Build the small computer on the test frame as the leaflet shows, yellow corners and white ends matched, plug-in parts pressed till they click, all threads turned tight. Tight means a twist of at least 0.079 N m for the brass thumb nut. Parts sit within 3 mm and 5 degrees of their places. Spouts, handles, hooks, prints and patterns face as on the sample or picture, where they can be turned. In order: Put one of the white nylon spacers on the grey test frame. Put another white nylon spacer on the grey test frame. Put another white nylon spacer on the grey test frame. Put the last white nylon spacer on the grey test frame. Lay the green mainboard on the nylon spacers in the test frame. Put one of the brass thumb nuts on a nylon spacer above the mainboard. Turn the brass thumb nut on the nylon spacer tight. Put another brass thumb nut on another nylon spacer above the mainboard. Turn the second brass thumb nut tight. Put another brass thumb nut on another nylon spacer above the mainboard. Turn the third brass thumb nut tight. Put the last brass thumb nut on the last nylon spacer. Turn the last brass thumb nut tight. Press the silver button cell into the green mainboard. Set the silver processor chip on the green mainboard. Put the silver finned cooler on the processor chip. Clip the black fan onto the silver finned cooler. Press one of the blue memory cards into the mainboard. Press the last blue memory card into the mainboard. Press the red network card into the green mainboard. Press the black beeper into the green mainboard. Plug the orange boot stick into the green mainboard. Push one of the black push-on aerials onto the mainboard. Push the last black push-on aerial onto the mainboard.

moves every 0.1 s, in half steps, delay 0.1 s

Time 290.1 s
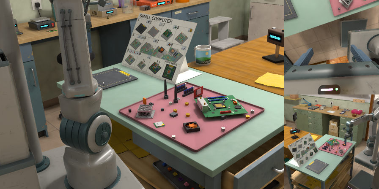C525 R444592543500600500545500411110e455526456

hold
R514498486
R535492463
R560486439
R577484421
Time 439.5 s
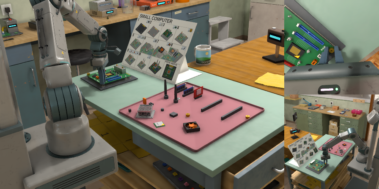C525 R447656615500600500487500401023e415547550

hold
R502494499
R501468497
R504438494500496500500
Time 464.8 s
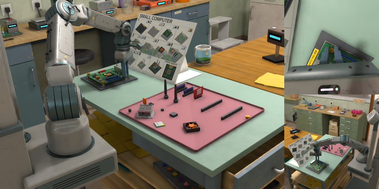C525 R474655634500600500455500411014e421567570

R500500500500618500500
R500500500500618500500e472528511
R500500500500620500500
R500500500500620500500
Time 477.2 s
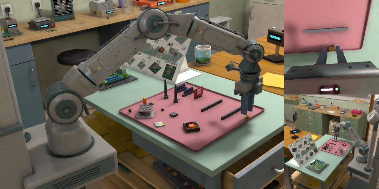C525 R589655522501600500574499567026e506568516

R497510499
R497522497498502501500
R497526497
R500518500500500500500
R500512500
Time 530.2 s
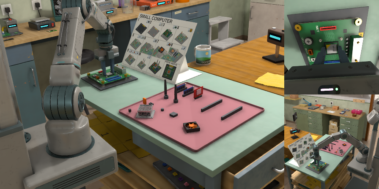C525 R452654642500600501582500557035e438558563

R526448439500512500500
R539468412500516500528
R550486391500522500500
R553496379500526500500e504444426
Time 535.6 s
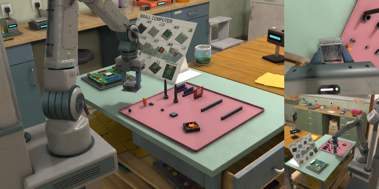C525 R482645572501600500591499458051e441530519

R449500614500528500500e478526572
R449500614500528500500
R449500614500528500500
R451500613502528499500
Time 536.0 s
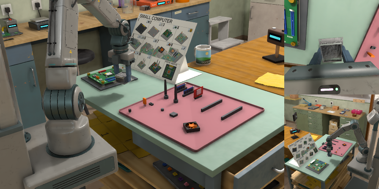C525 R472645596501600500581499441051e437535533

R451500613502528499500
R449500614503526501500
R451500613503522501500
R453504608500518500500
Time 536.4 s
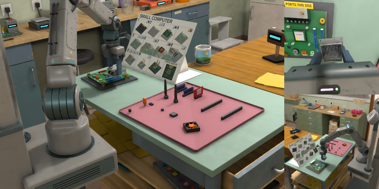C525 R462645619501600500567500426051e433544548

R457510600500516500500
R468524574502512499500e482554554
R481532546503508501500e486540537
R491524521
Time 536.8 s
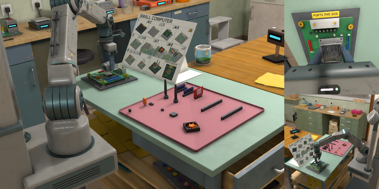C525 R453647639501600500558499419051e429556561

hold
hold
hold
R502500499
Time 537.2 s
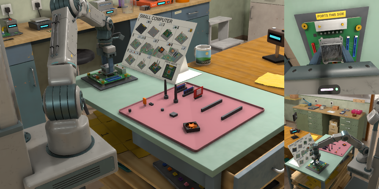C525 R452650642500600500557500418051e428559564

R502504499
R502506499
R500510500
R500510500
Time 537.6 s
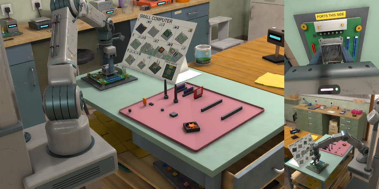C525 R452651642500600500557500418051e428559564

R499512498
R502510499
R500506500
hold
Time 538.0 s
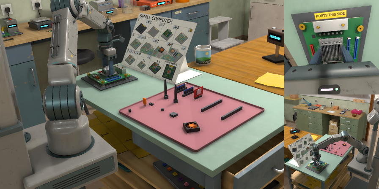C525 R452653642500600500557500418051e428560565

R500502500
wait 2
R500508500
R500514500
R500520500
R502526499
R502532499
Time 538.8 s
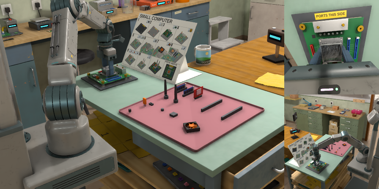C525 R452654642500600501557500418051e428560565

R502536499500500500500
hold
R502534499
R502520499
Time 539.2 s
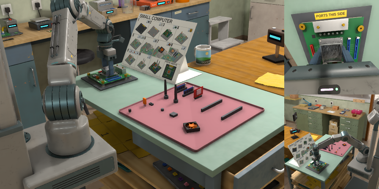C525 R452654642500600501557500418051e428560565

R502504499
R502500499
hold
hold
R502500499500500500510
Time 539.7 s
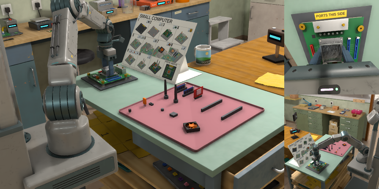C525 R452654642500600501557500418051e428560565

R502500499500500500506
hold
hold
R500482500
R500450500
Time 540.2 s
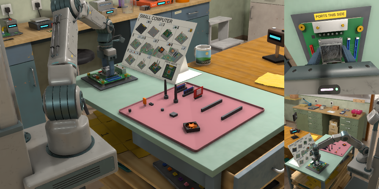C525 R452654642500600500557500418057e428560565

R503428492
R512426476500502500500
R531444452500504500500
R552468422500506500500
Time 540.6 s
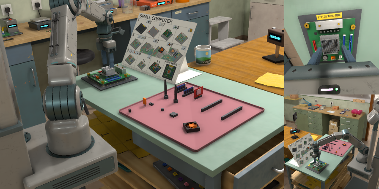C525 R453642640500600501557500418057e429555560

R565490400500508500500
R571504389500508500500
R572510387498510501500
R572510387498510501500e517464442
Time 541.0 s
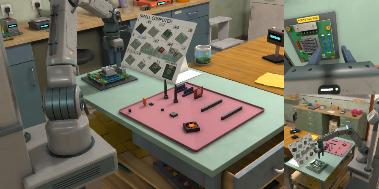C525 R465638622500600501553501415057e433544547

R572510387499512498500
R570510386499512498500
R572510387498512501500
R572510387498512501500
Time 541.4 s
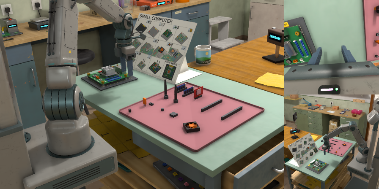C525 R479641598501600501546500411057e437537535

R572510387500514500500
R572508387500514500500
R574510386500512500500
R572512387497512499500
